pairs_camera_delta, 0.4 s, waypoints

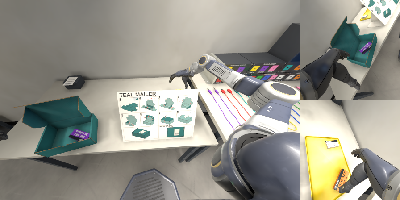R 205 -111 730, -1 67 74, -76 -48 43, 96, tips 15 -20 119, 21 113 120, 4 113 122, -13 114 118, -28 111 97. L -598 185 357, 4 61 79, -45 72 -53, 96, tips 15 12 123, 21 -105 125, 4 -107 125, -12 -107 122, -27 -103 103. Base. Camera 1391, 0 -67 -74

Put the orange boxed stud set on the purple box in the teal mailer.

R: position x=+45 y=+19 z=+52 rotation rx=+0.3 ry=+0.4 rz=-0.3 thumb thumb_x=+0 thumb_y=+1 thumb_z=+0 index index_x=+0 index_y=-1 index_z=+1 middle middle_x=+0 middle_y=+0 middle_z=+0 ring ring_x=+0 ring_y=-1 ring_z=+1 little little_x=+0 little_y=-1 little_z=+1 | L: position x=+0 y=-1 z=-1 grip=-1 thumb thumb_x=+0 thumb_y=+0 thumb_z=+0 index index_x=+0 index_y=-2 index_z=-1 middle middle_x=+0 middle_y=+0 middle_z=+0 ring ring_x=-1 ring_y=-1 ring_z=+0 little little_x=+0 little_y=-1 little_z=-1 | base forward=+0 left=+0 turn_left=+0.0
